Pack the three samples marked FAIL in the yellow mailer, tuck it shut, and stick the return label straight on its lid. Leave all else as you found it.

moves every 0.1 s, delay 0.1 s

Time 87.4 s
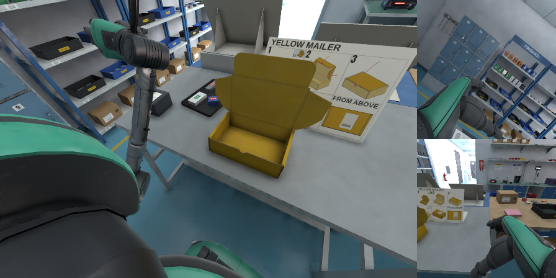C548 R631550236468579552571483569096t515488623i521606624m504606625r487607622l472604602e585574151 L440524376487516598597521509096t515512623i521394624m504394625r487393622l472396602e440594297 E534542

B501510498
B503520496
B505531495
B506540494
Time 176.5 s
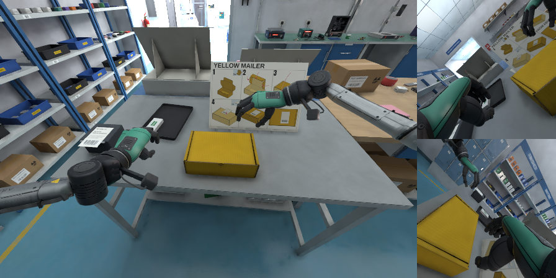C542 R538580365469592523407466514060t515509625i521584625m504585625r488585622l472587609e605549276 L453587339502581558483557420023t515472624i521434625m504433625r488432622l473430609e376539250 E506535

R507498494496503503500 L446495495506495501500
R507498493496503503500 L446494495506495501500
R508497493496503503500 L446496499505495501500e502485466
R508498493496503503500 L446498502505495502500
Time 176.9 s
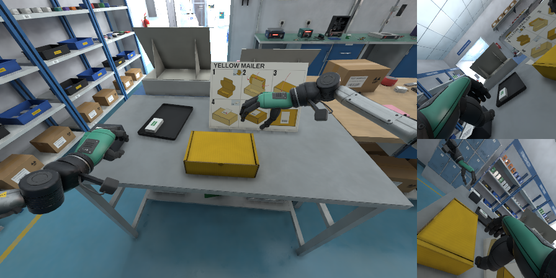C542 R541579362466592520410462520060t515509625i521584625m504585625r488585622l472587609e608549273 L429584338496576565487564424026t515474624i521433626m504433626r488432622l473430609e374528231 E506535

R507499494496504503500 L445498504506495501500
R507498494496503503500 L445498504506495501500
R507497493496503503500 L445499504505495501500
R507498494497503503500 L449499503505495501500
